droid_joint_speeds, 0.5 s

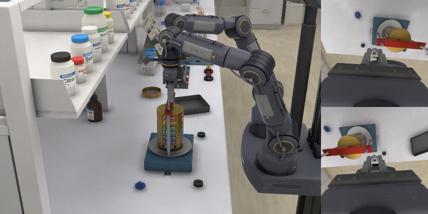R joints -37 35 -1 56 -16 101 34, 473 -15 319, 0 0 -100, 0 -100 0, 21. L joints -2 22 24 66 -27 102 22, 475 194 320, 0 0 -100, 0 -100 0, 21. Torso joints 534. Base. Camera 366 1584 937, 10 -90 -43, -99 -10 -1

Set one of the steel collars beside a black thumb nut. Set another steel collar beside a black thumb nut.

[0.20, -0.47, -0.06, 0.84, -0.03, -0.42, -0.14, 0.89, 0.40, -0.29, -0.14, 0.52, 0.11, -0.39, -0.37, 0.89, 0.000, 0.000, 0.000, 0.000]
